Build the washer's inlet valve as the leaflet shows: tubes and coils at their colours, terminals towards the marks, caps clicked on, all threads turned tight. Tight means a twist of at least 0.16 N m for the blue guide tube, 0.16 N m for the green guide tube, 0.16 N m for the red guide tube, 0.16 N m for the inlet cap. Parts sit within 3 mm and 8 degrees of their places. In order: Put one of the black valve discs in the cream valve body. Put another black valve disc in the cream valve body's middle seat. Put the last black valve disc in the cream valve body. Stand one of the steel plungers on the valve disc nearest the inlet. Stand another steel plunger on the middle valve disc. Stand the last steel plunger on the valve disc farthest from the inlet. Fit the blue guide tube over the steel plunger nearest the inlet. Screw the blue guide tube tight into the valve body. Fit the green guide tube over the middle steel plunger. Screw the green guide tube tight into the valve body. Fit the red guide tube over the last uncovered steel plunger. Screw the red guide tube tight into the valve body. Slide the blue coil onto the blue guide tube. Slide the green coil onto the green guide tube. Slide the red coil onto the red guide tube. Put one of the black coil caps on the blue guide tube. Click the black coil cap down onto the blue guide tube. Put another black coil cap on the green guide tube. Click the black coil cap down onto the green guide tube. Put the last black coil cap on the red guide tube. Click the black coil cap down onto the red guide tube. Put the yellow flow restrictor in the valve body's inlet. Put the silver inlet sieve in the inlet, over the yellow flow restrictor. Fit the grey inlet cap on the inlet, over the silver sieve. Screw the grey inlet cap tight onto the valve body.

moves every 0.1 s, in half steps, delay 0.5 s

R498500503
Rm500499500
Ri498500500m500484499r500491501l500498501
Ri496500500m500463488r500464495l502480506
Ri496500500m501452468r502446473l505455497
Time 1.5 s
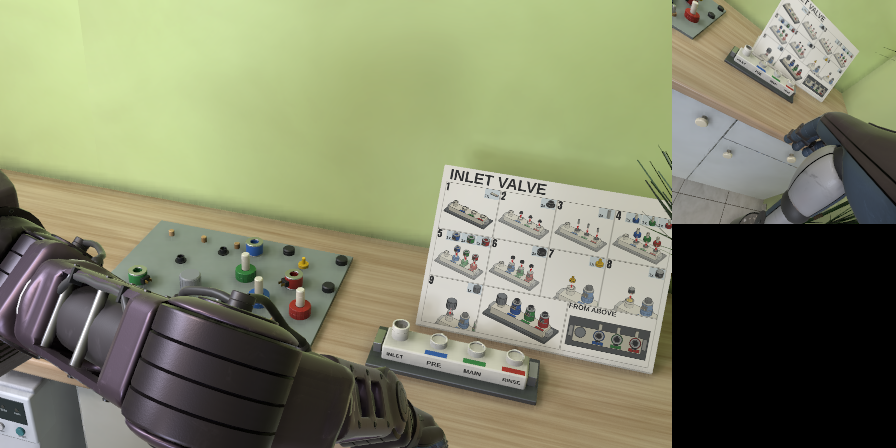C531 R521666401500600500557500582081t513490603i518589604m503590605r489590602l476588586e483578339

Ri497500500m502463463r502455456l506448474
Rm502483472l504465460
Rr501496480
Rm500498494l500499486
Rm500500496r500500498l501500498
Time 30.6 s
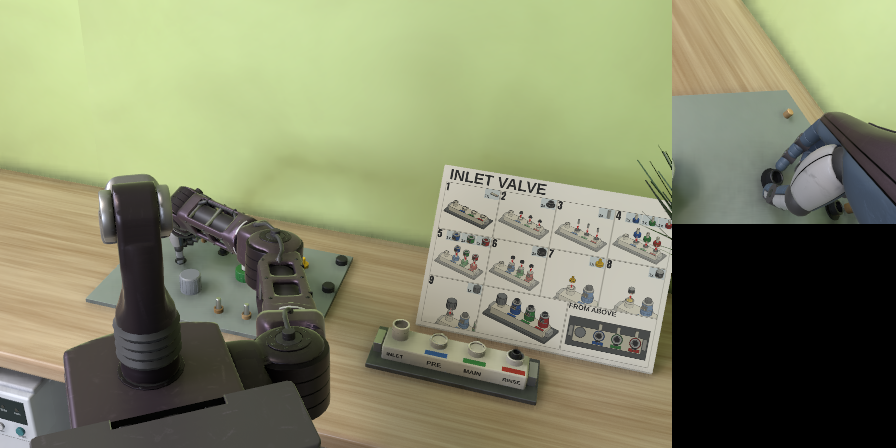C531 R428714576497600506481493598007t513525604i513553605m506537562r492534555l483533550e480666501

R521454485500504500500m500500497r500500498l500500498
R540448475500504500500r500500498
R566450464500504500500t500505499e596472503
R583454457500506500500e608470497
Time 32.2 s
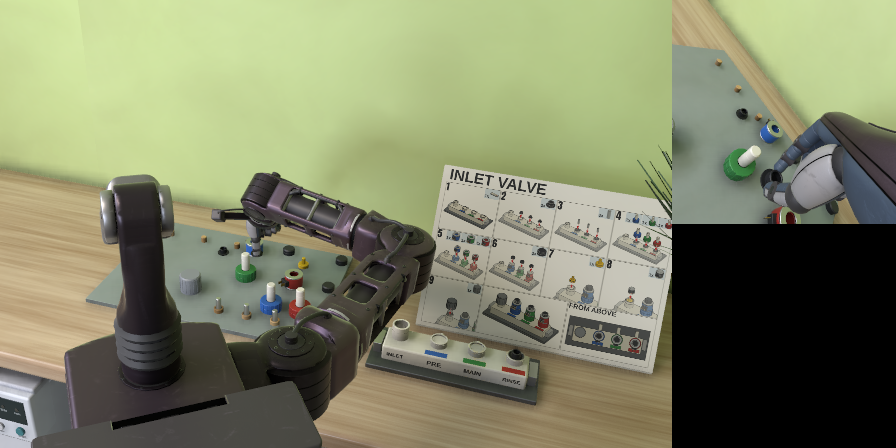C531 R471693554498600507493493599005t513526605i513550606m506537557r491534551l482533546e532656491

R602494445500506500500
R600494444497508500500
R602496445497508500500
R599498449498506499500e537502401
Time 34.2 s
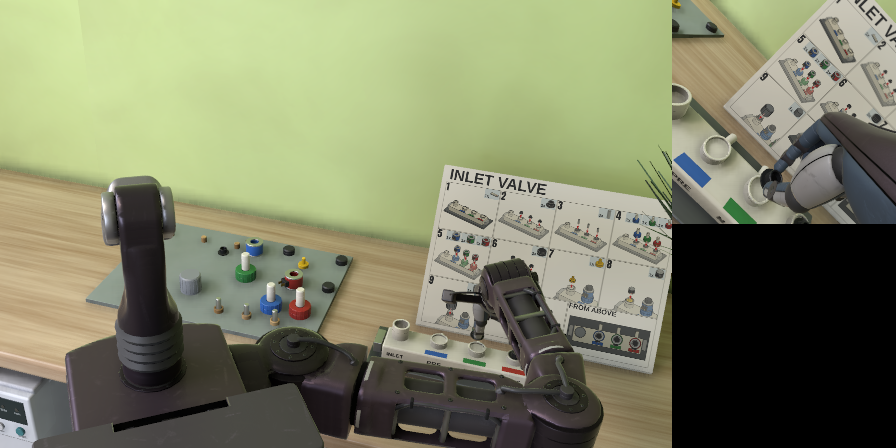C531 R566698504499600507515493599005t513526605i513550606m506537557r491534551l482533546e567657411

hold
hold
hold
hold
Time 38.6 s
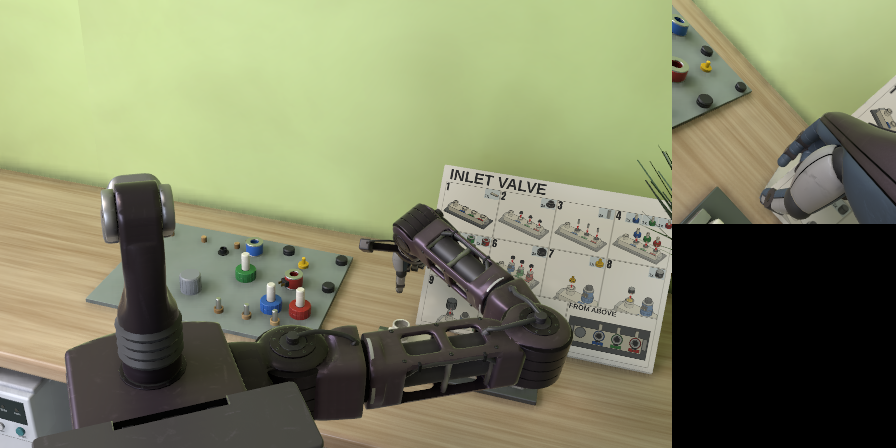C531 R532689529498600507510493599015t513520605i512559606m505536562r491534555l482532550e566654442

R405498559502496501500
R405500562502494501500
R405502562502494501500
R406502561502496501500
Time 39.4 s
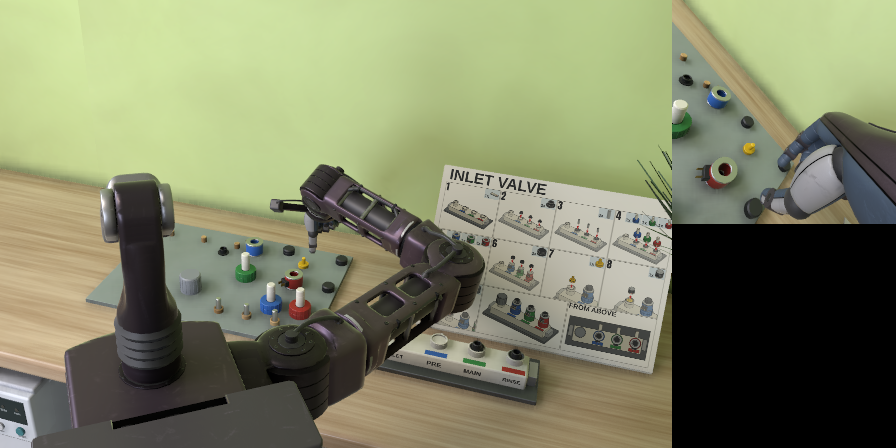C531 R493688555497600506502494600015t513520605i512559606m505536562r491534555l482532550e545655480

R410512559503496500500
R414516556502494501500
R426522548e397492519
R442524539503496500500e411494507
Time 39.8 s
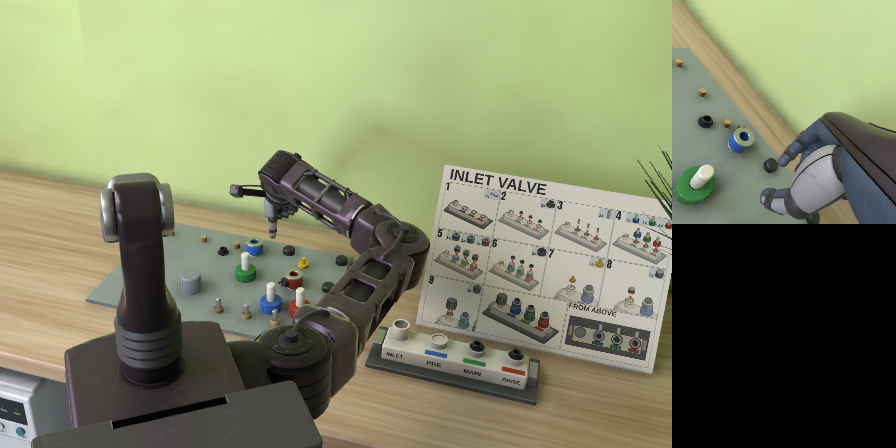C531 R473689568496600506499494600015t513520605i512559606m505536562r491534555l482532550e527656493

R464524526
R482526511
R495518504
hold
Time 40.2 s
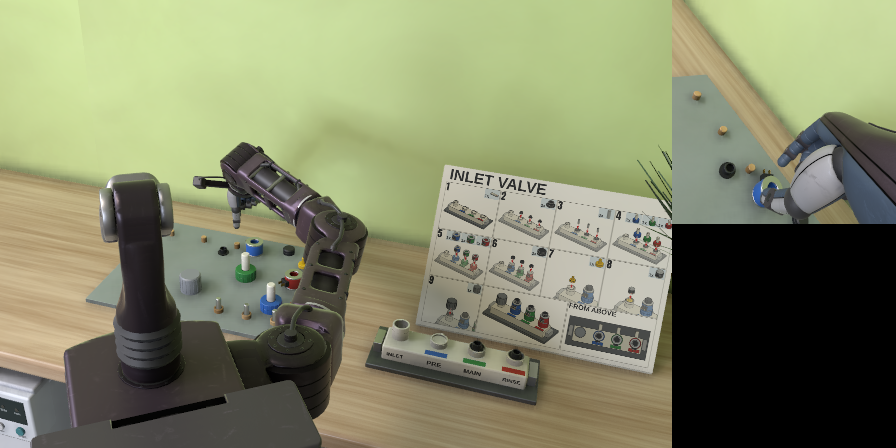C531 R455693580495600505495494600015t513520605i512559606m505536562r491534555l482532550e504657501

hold
hold
hold
hold
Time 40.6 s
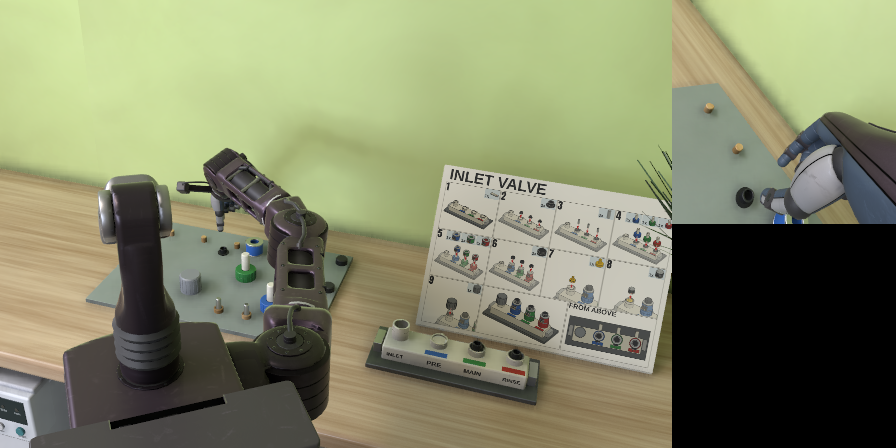C531 R448698585495600506494494600015t513520605i512559606m505536562r491534555l482532550e489657502

R501496496
hold
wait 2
R500512497
R501526498
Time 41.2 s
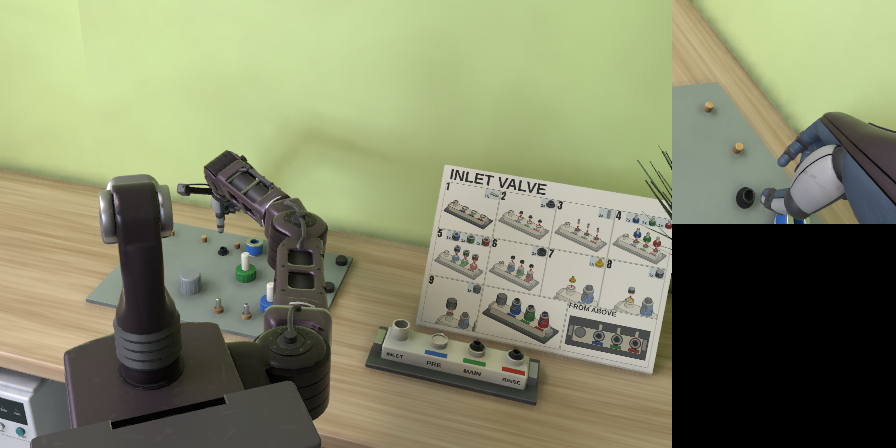C531 R448699585495600507494493600015t513520605i512559606m505536562r491534555l482532550e489658502

R501540498
R501548498
R500550497
R498542496
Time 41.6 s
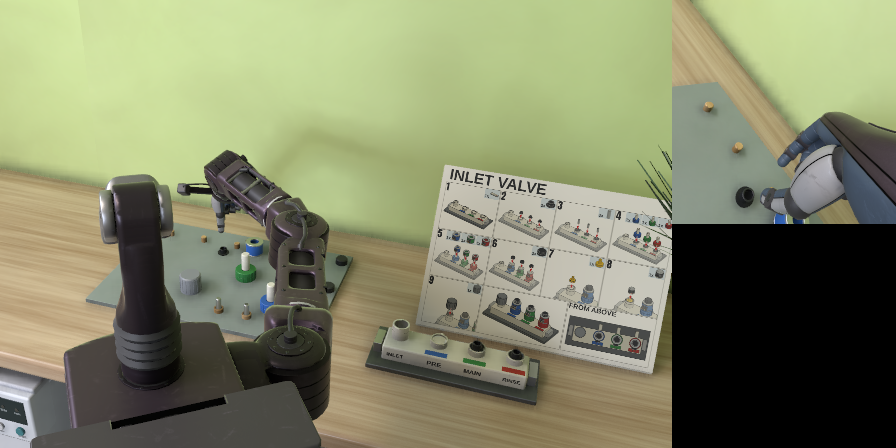C531 R448699585495600507494493600015t513520605i512559606m505536562r491534555l482532550e490658502

R498530496
R500518497
R498508499
hold
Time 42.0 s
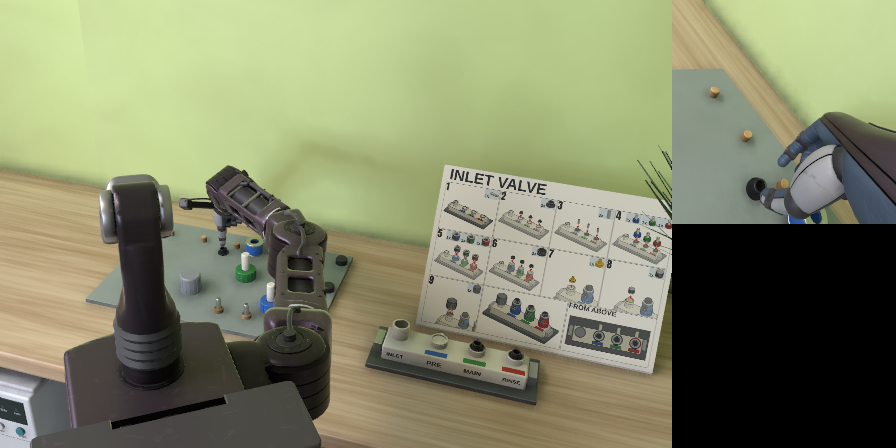C531 R449708585495600507494493600015t513520605i512559606m505536562r491534555l482532550e489662502

hold
hold
Rt500506500i501493500
R501496498
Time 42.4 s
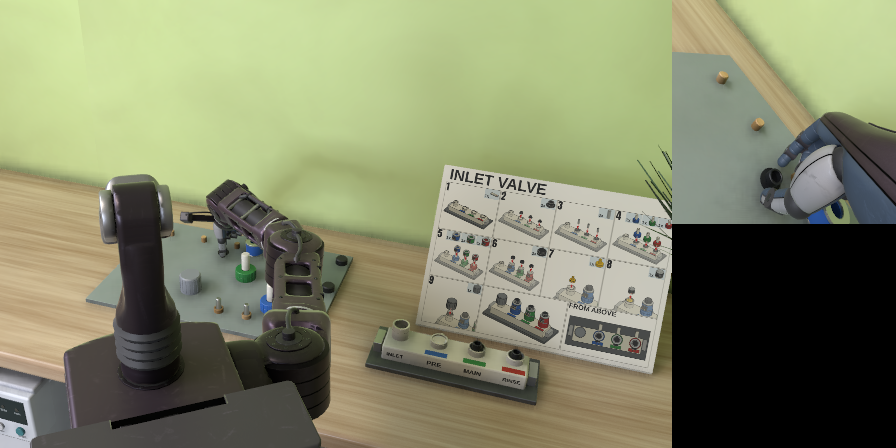C531 R449714585495600507494493600015t513520605i512559606m505536562r491534555l482532550e488665502

Ri501493500
Rt500505500i500493500
R500498497500502500500t500505500i500493500
Rt500502499i500496498
Rt500505498i501494497m500500498r500500498l500501499
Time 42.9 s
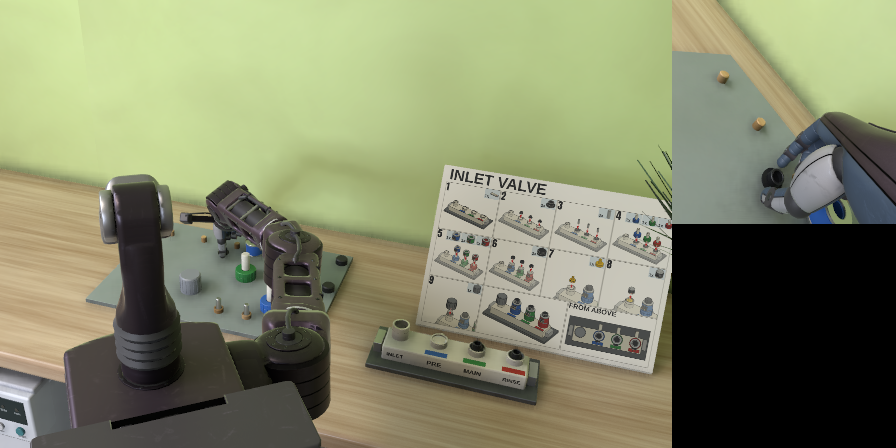C531 R448714585495600507494493600011t513523605i513556606m505536562r491534555l482532550e488666502

R500496497l501501498
R501484496i501496499m501500497r500500497
R503470492500502500500t501505499m500500497l501500498
R517458483
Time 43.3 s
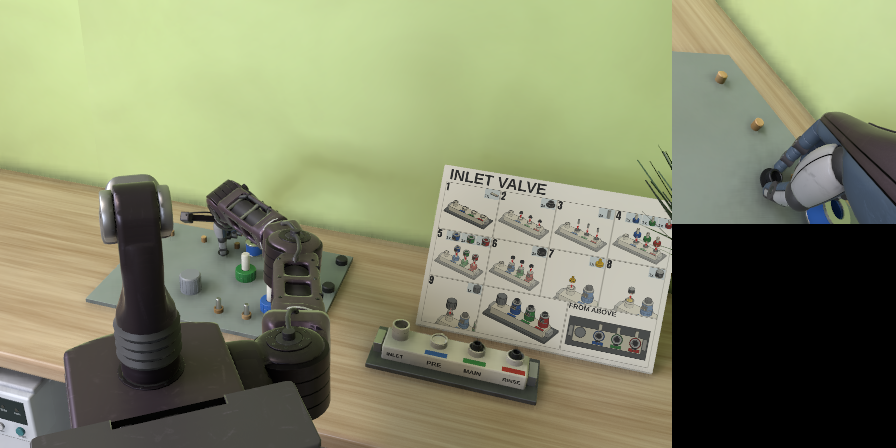C531 R449714585495600507495493600005t513526605i513551607m505536562r491534555l482532550e488665502

R533450472e572472500
R556452457m500500499r500501499l500501499e603472491
R571456443500502500500e613476484
R581462436e620480471
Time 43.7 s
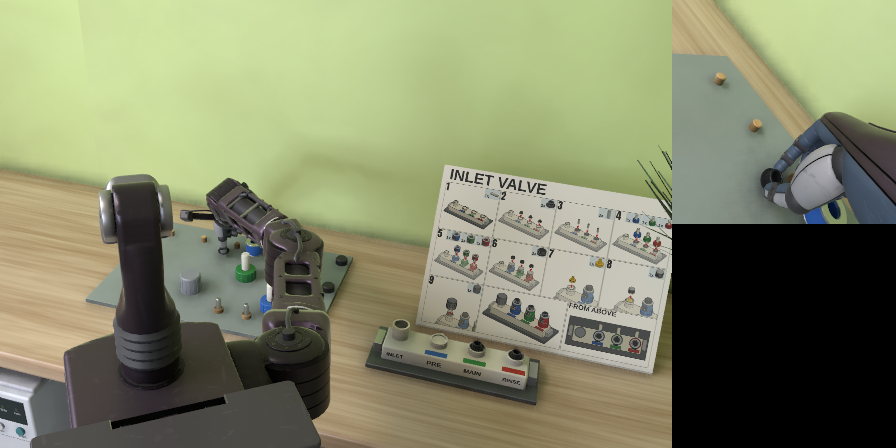C531 R449712585495600507495493600005t512526604i513550605m505537560r492534553l482533548e488665502

R583468434
R585474434
R585476434497502500500
R588480430
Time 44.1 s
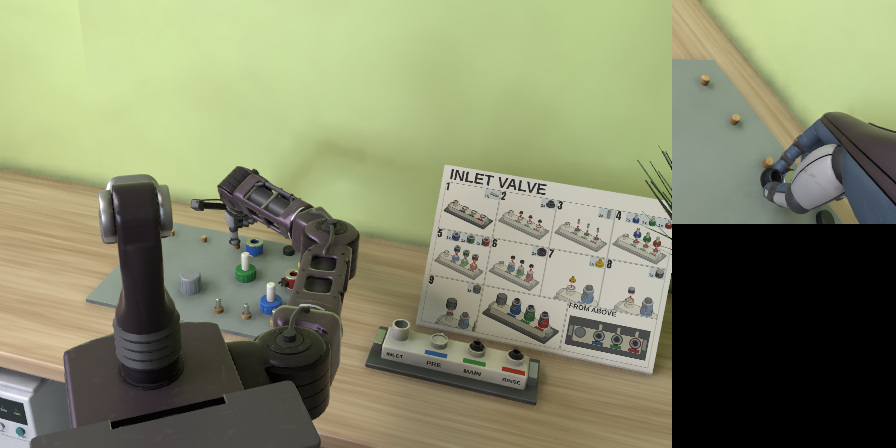C531 R457703579495600507496493600005t512526605i514550606m505537558r492534552l482534547e502660501

R588484430
R589486431
R589486431500502500500
R588488430
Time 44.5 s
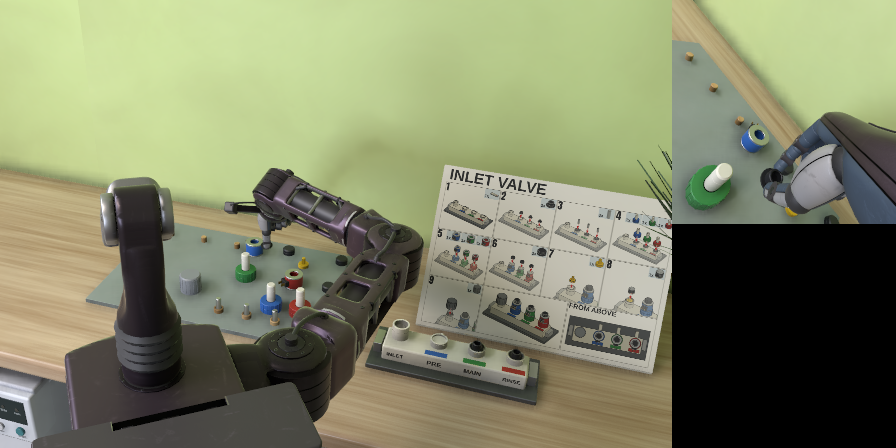C531 R475697566495600508497492600005t512526605i514550606m505537558r492535551l482534546e525657494

R587492432498502499500
R588494433
R588494433497502500500
R588496433
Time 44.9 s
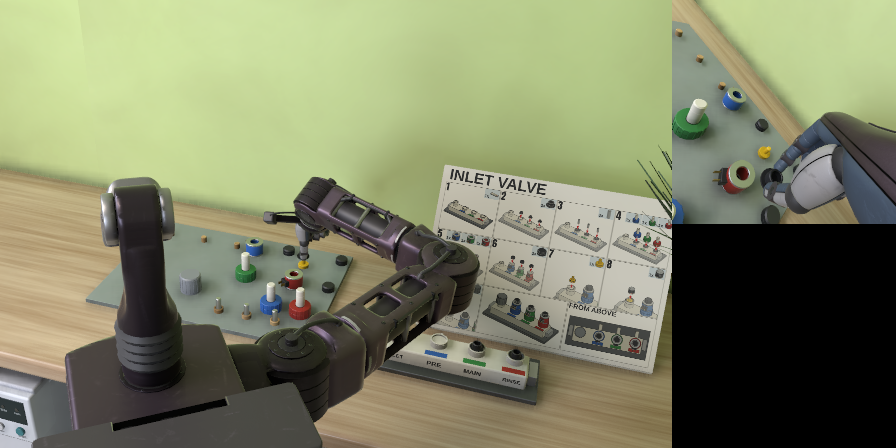C531 R493693552495600508498492600005t512526605i514550606m505537558r492535551l482534546e544656481

R587498432
R587500432
R588502433498502499500e525500397
R587506435e517502399
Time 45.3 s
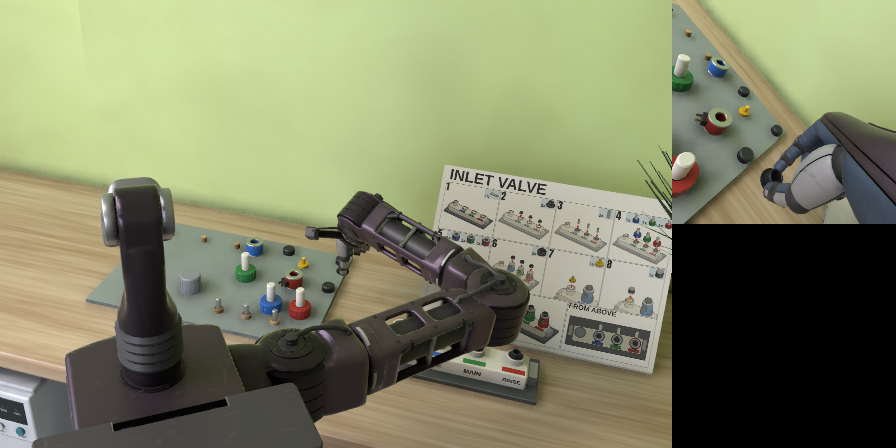C531 R512692538496600508499492600005t512526605i514550606m505537558r492535551l482534546e558656464

R582510438500502500500e508504407
R573516444e503504418
R560520455
R541528471498502499500
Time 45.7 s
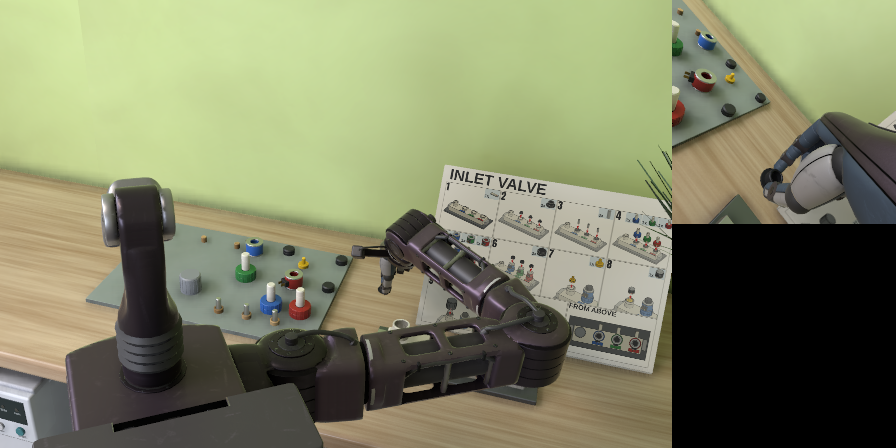C531 R530691524495600507500493600005t512526605i514550606m505537558r492535551l482534546e566654443

R523532482
R507528493
R500520500
R497514500t502505499
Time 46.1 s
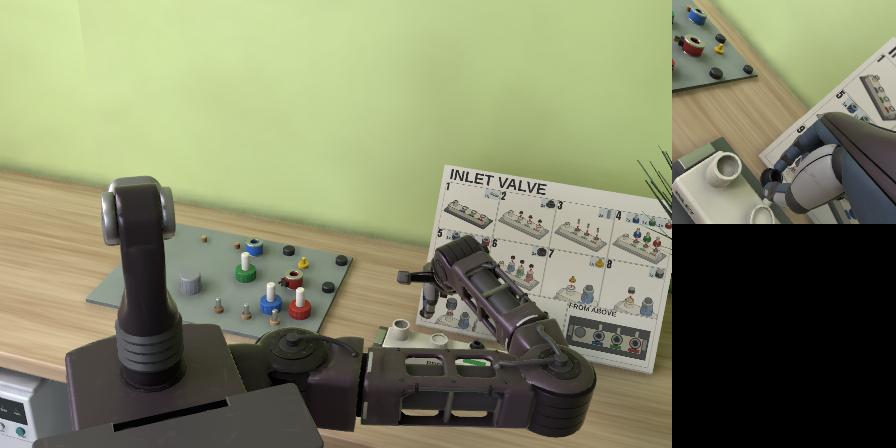C531 R547694512495600508502492600005t512526605i514550606m505537558r492535551l482534546e568655423

R497510500
hold
hold
hold
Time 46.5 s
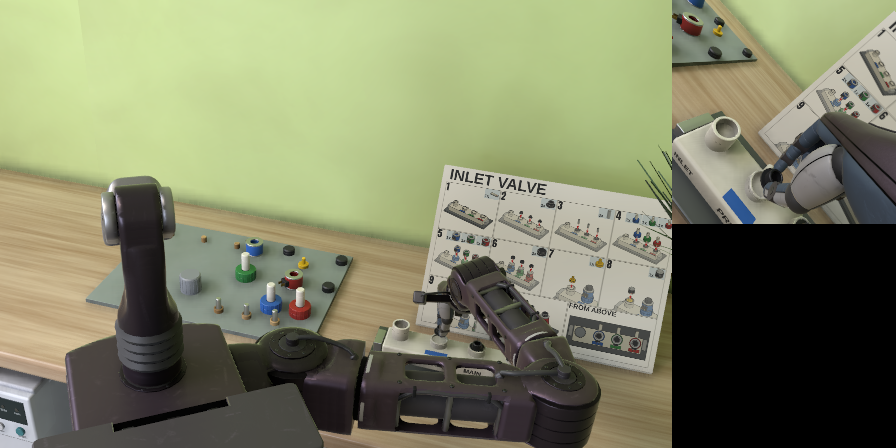C531 R551700509496600507502493600005t512526605i514550606m505537558r492535551l482534546e568655417

hold
R496500502
R495500504
R495500504
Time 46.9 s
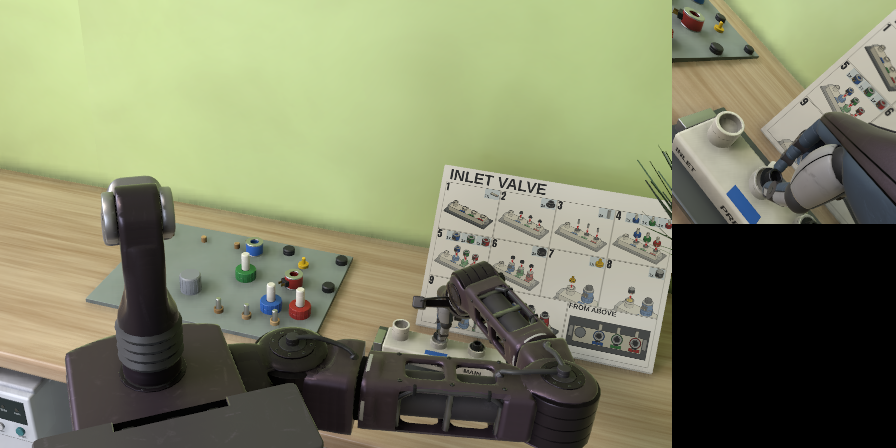C531 R551702509496600507502493600005t514526605i514550606m505537558r492535551l482534546e568655417

R496500502
hold
hold
R498500499
R498502496
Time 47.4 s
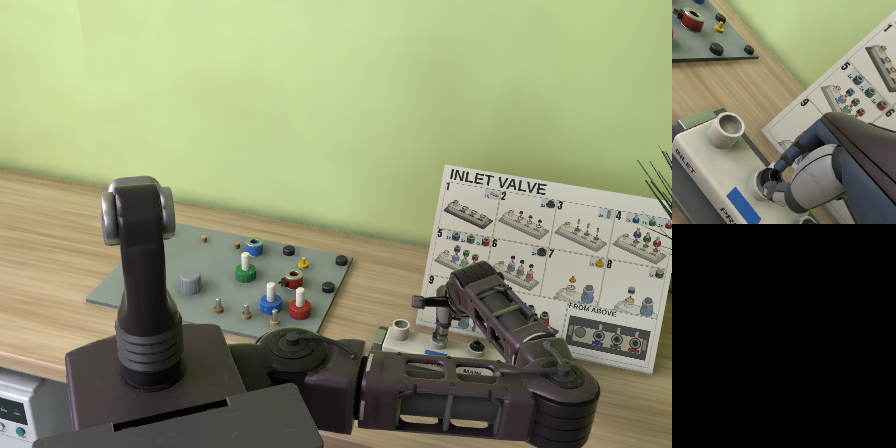C531 R551702509496600507502493600005t514526605i514550606m505537558r492535551l482534546e568655417

Rt499505499
R498502499
R499504502
R499506504
R499506504
R500506503
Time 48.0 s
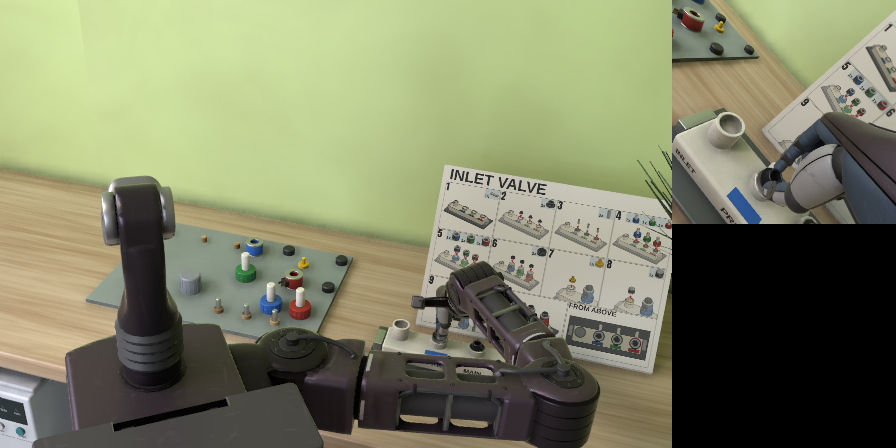C531 R551702509496600507502493600005t514526605i514550606m505537558r492535551l482534546e568655417

R497504500t502505499
R496504499
hold
hold
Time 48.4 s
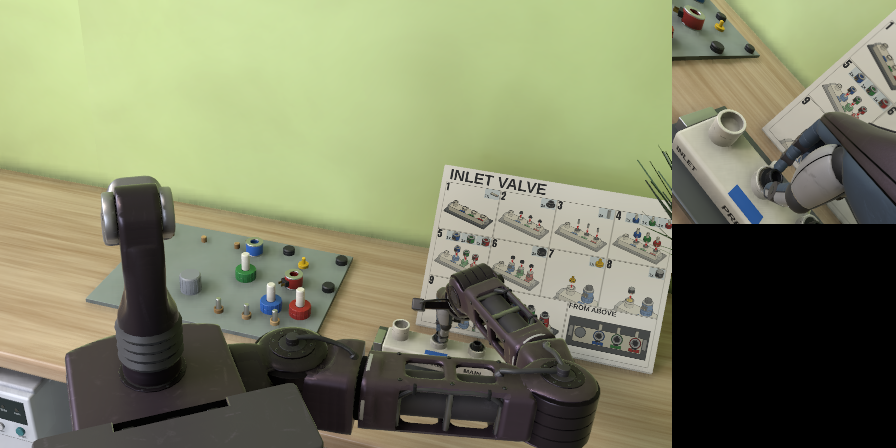C531 R551703509496600507502493600005t512526605i514550606m505537558r492535551l482534546e568655417

Rt501502499i500498499
Rt500499500i500499500
Rt500497500i500502500
R497502500500502500500t500495500i500504500
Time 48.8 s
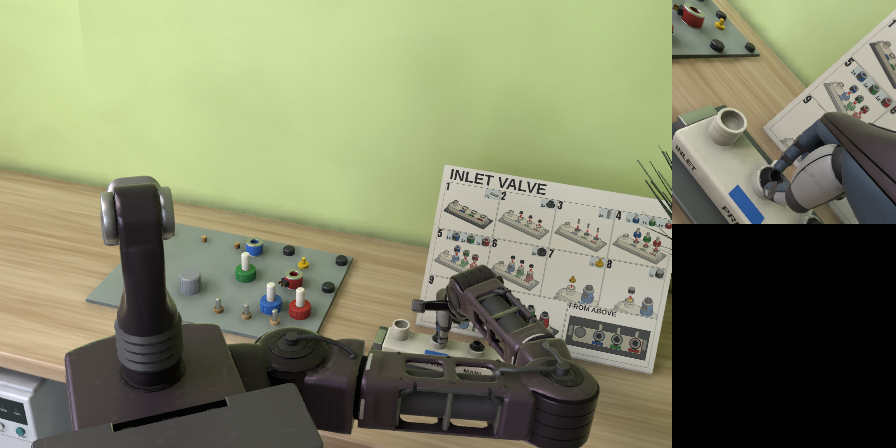C531 R551704509496600507502493600004t512527605i514551606m505537558r492535551l482534546e568655418

R498498499t500493500i499506499m500500501r500500501l500500501
R498494499m500500502r500500502
R497486500t500498500i499502499m500499503
R497482500t501501500r500500502l500500501
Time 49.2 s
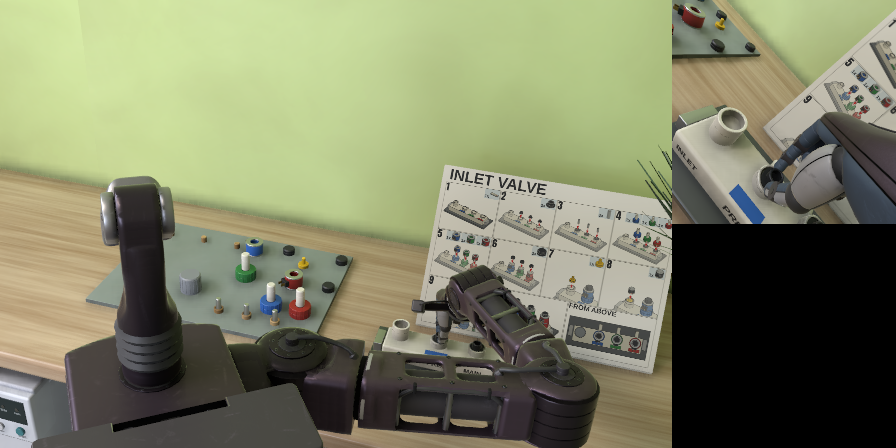C531 R551704509496600507502493600005t512527604i513551606m505537558r492535551l482534546e568655418

R497482500i500499500m500500502r500500502l500500501e502504501
R497484500l500500501
Rm500501501l500500501
R497496500m500500501r500499501
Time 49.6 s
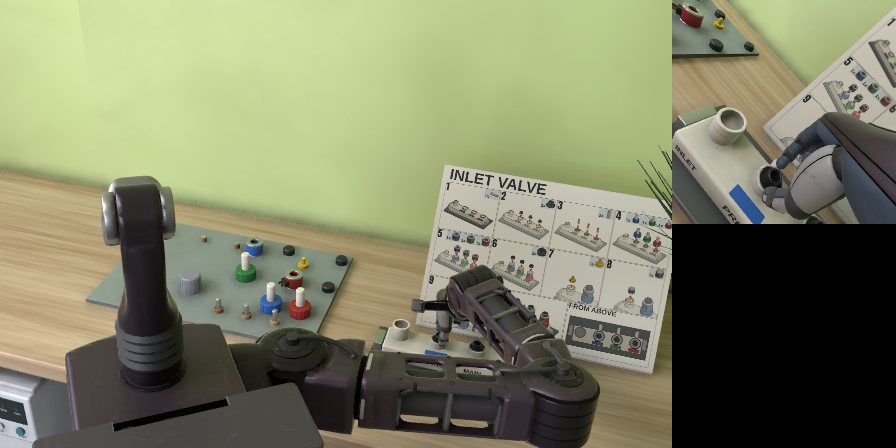C531 R551703509496600507503493600013t512521604i513557605m505537558r492534552l482534547e568655417

Rm500500501
hold
Rl501499501
Rt500497501i500505501m500500504
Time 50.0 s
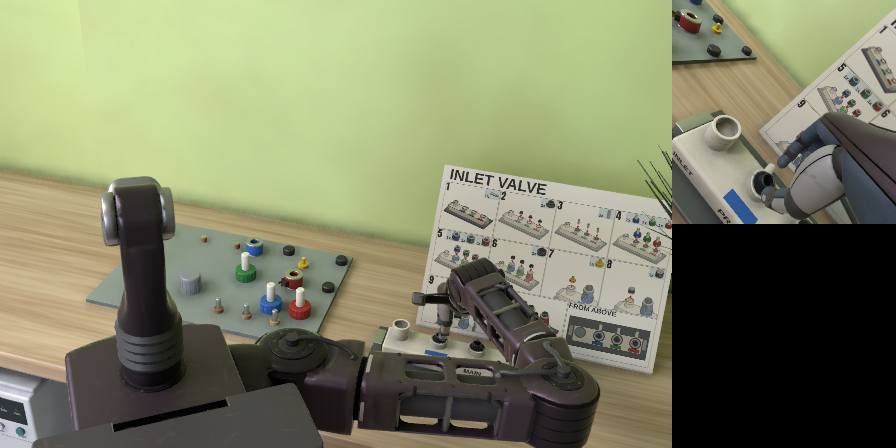C531 R551700509496600507503493600012t513522604i513557605m505536561r492534554l482534548e568656417

Rt500487502i501514502m499504518
Rt500476501i503525501m498523537
Rt500472498i505524499m498542539
Rt500479497i505519497m501549525
Ri505509497m502532507
Rm502518500
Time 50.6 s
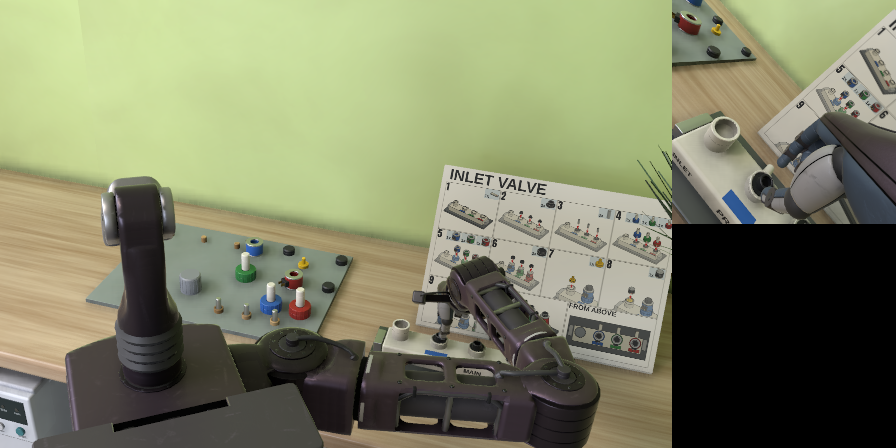C531 R551700509496600507503493600015t513520605i513559606m505536564r492533556l482533550e568655417

hold
Ri500501500
Rm500501500
hold
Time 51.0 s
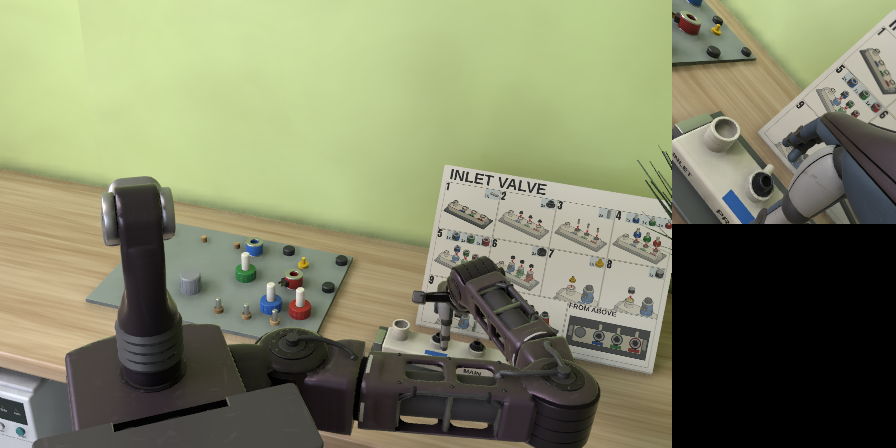C531 R551700509496600507503493600078t513492604i518586605m504579606r492533556l482533550e568655417

R496496502t500505501i500493501m500494499
R490482503500498500500t500511501i500486501m500488500
R479470505500496500500t500513501i500486501m500488500
R455468511498492499500t500512500i500488500m500488500
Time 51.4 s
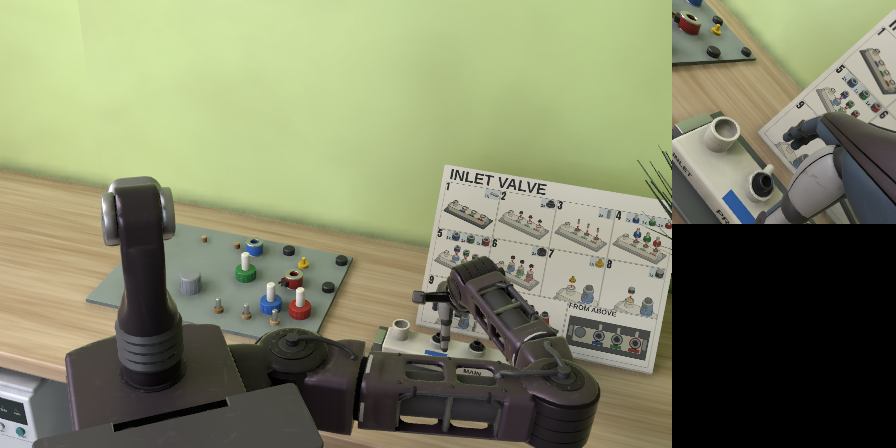C531 R551700509496600507503493600081t513490603i520589604m505590606r492533556l482533550e568655417

R430472518498488499500t500511500i500489500m500488500
R407476526498484499500t500512500i500489500m500488500
R394482530498484499500t500513500i500488500m500488500
R387488529498482499500t500511500i500489500m500488500
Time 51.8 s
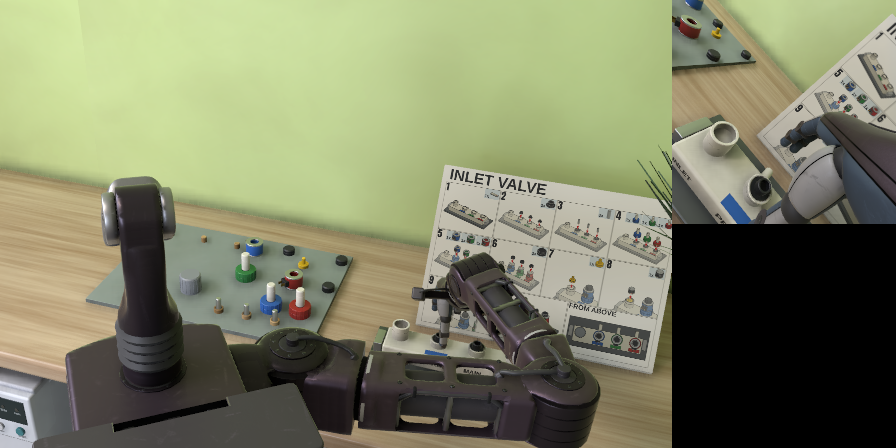C531 R551697509496600507502493600071t513497605i520579605m505582605r492533556l482533550e568655417

R387492529498482499500t500510500i500494500m500492500
R387494529497482498500t500503500i500496500m500495500
R387494529498482499500t500503500m500497500
R387498529498482499500t500502499i500497499m500498499
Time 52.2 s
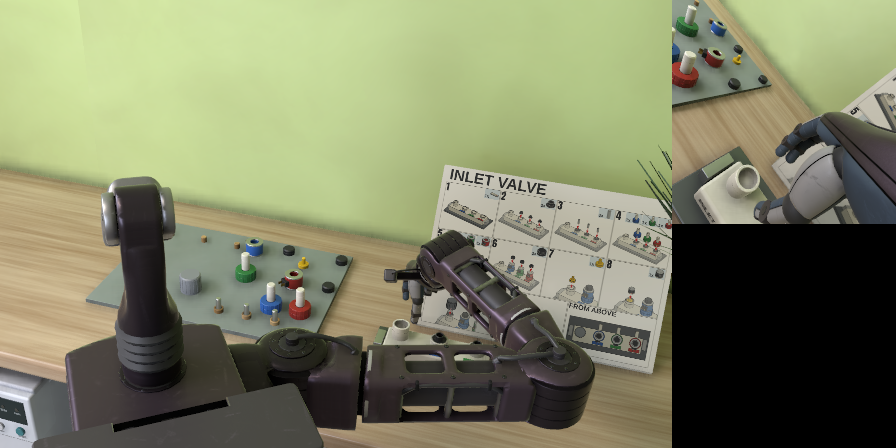C531 R536692513496600506493494600043t513511605i520565606m505567605r492533556l482533550e568654425

R388500528498482499500t500504499i500497499m500497499r500500498l500500499
R388502528498482499500t500502500i500498500m500499500r500501500l500500501
R388502528498484499500t500503500i500499500m500498500r500501498l500500499
R388504528500484497500i500499500r500500498l500500498
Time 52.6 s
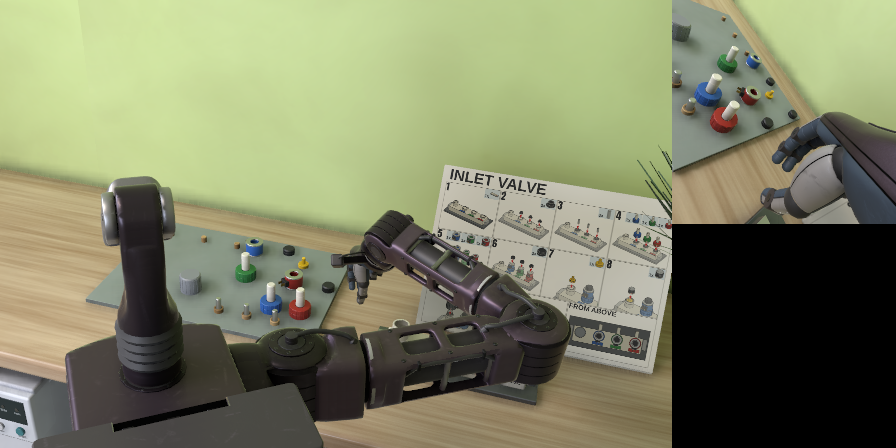C531 R513690519497600503481496598024t513521605i520557606m505558605r492533556l482533550e566654444

R388508528500482497500t500499500i500502500m500501500r500500501l500500501
R392510526500482497500l500500501e429492574
R398514525500484500500r500500502e430488563
R410516521500486500500
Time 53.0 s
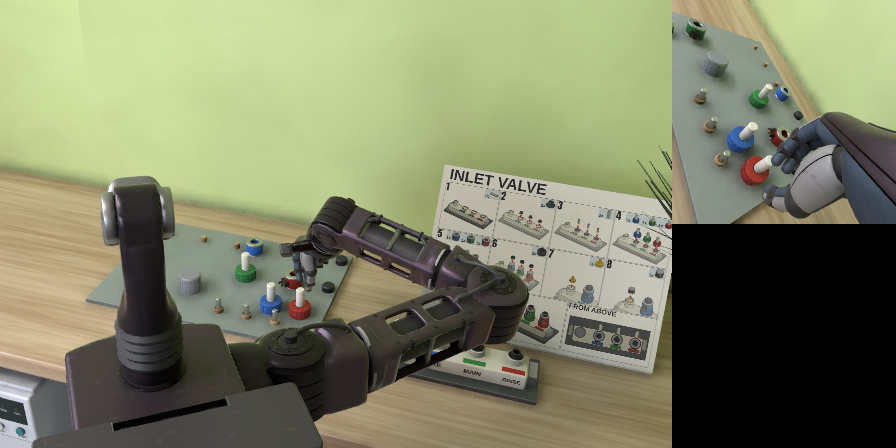C531 R490690525497600502468498595018t513523604i520554605m505555605r492534555l482533550e557655465

R425522518500488500500
R450526511501490498500
R472526504
R488516499
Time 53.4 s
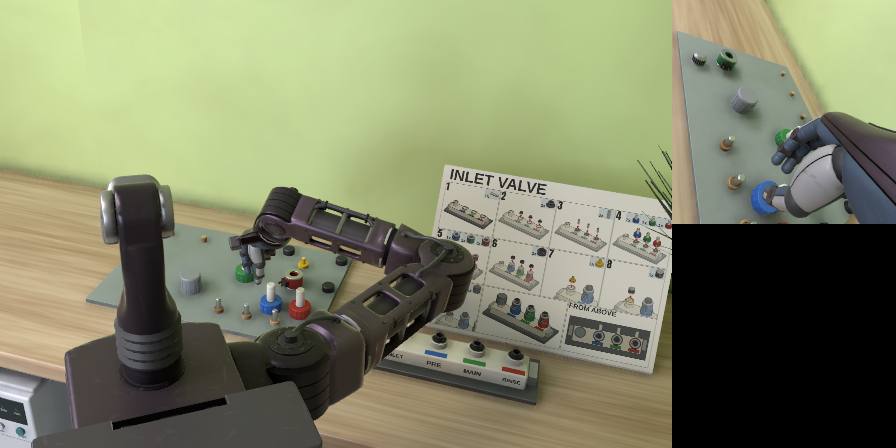C531 R467692531499600500457500590020t513523604i520555605m505556605r492534555l482533550e542656483

hold
hold
hold
hold
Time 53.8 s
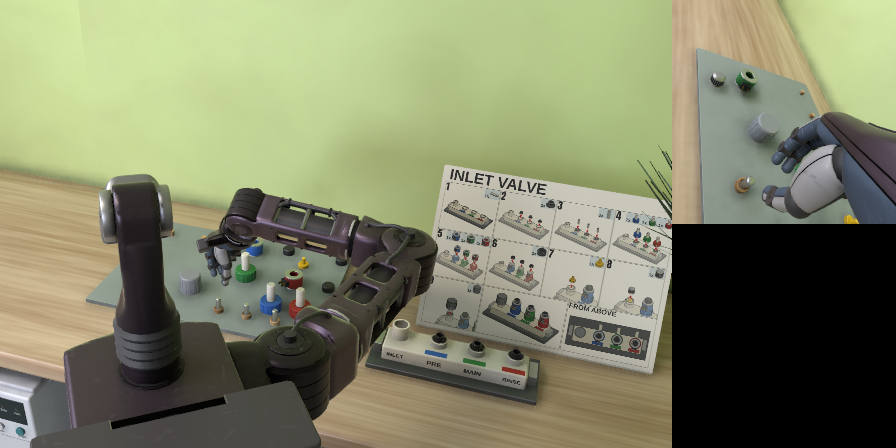C531 R454697535500600500450500586020t513523604i520556605m505556605r492534556l482533550e530657491

hold
hold
R501498496
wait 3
R497510500
R496520499500498500500
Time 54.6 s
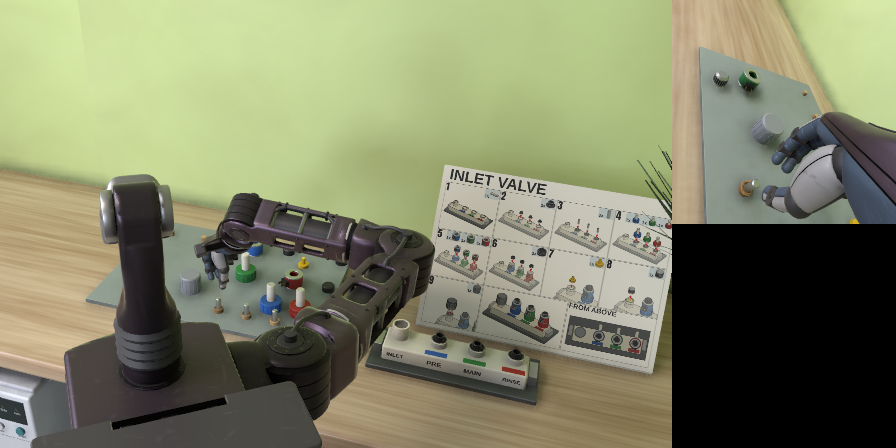C531 R453699535500600500450500586020t513523604i520556605m505556605r492534556l482533550e529658492

R496532499
R496538499
R498538499
R498534499
R498524499
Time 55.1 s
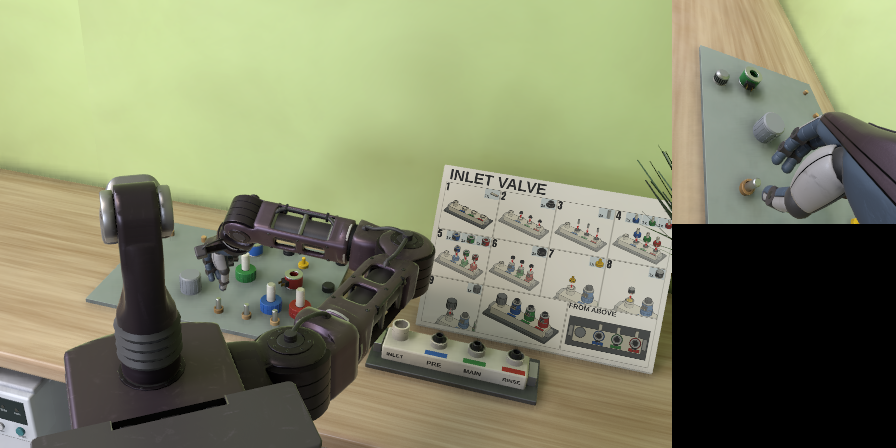C531 R453700535500600500450500586020t513523604i520556605m505556605r492534556l482533550e529658492

R497516498
hold
R500500497
hold
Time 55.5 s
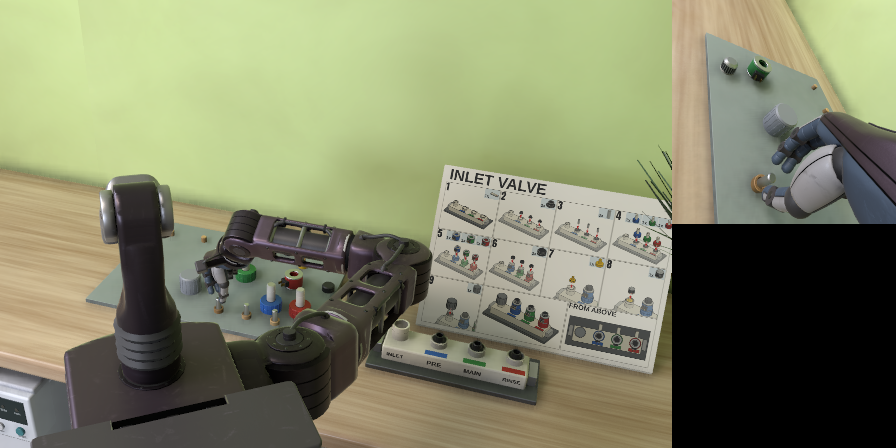C531 R453708535500600500449500586021t513523604i520556605m505556605r492534556l482533550e529662492

hold
R498498499500502500500t500505500i500496500m500496500
R497498500
R497498500i500495500m500495500
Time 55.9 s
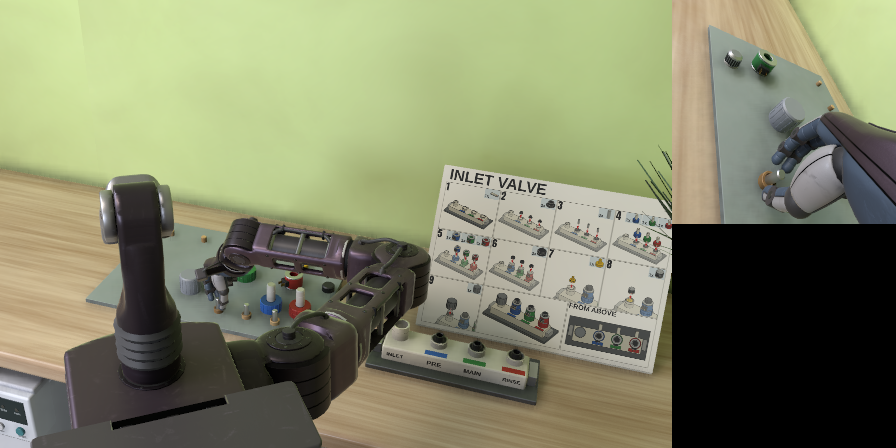C531 R453711535500600500449500586021t513523604i520556605m505556605r492534556l482533550e529663492

Rt500504500i500495500m500495500
Rt500503500i500495500m500495500
R500498497500502500500t500503500i500495500m500495500
Rt500504500i500495500m500495500
Rt500501500i500495500m500497500
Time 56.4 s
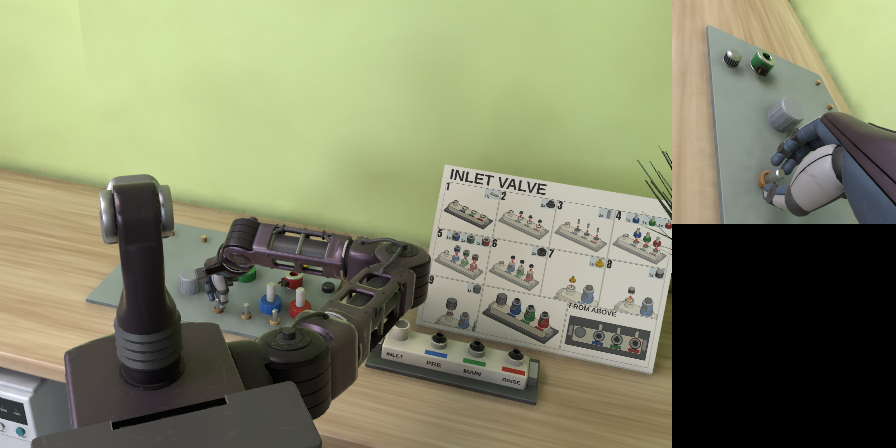C531 R453710535500600500450500586015t513526604i520553605m505553605r492534556l482533550e529663492

R498500499i500497500m500499500
R498498499t500506498i499498499m500498498r500500499l500500499
R498486499t501507497r500500497l500500498
R501470498500502500500t501507498m500497499
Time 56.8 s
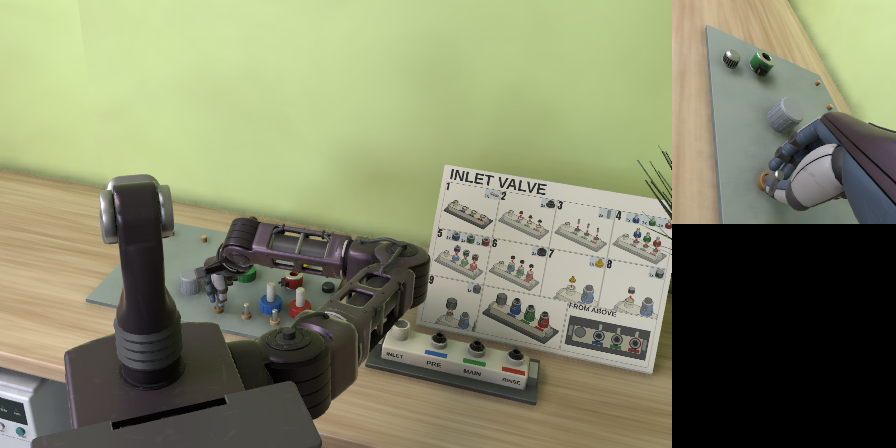C531 R453710536500600500450500587006t513529604i520548605m505548605r492534556l482533550e529663492

R515456493i500497499l500500498
R531448488500504500500t500504499m500496499r500501498e528470486
R557448482500506500500l500501498
R579452476500506500500
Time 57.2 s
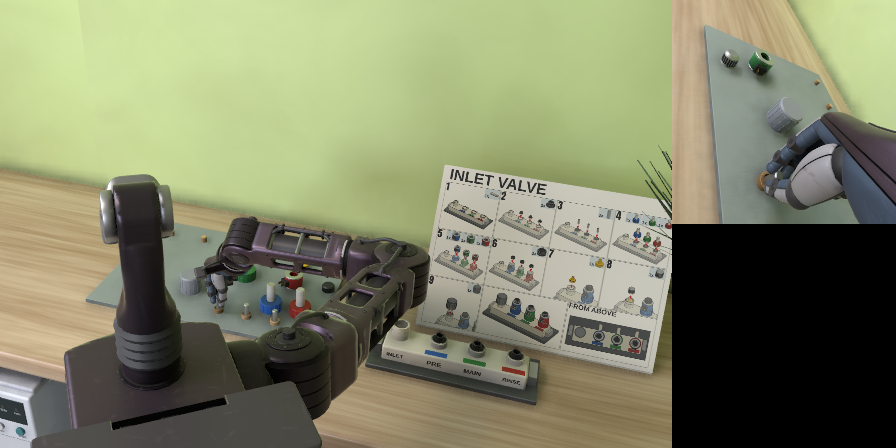C531 R453710536500600500450500587004t513529605i520545606m505547606r492534555l482533550e528663492

R593460471500506500500
R598466470500506500500t500506498r500500499
R601474470498506499500t500507498i499497499m499496498
R603478471498506499500
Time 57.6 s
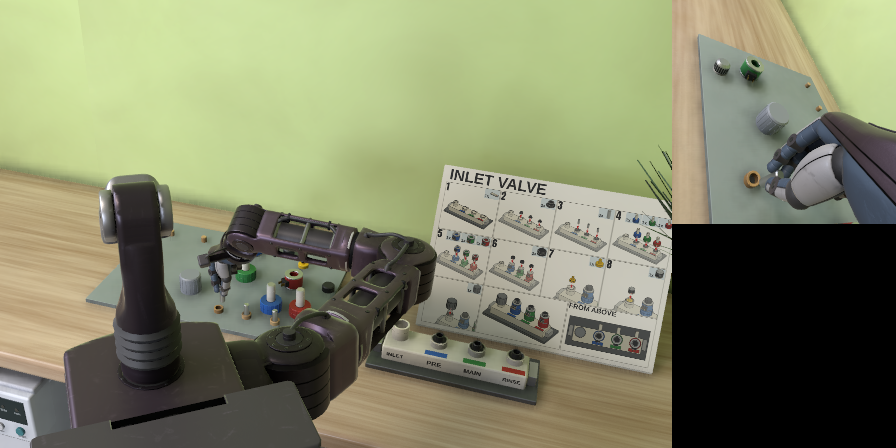C531 R456702535500600500452500588003t513531604i520546606m506547606r492534552l482533547e531659491

R603482471500508497500r500500499
R602484472501508498500l500500499
R600486471500506500500
R603488471498506499500
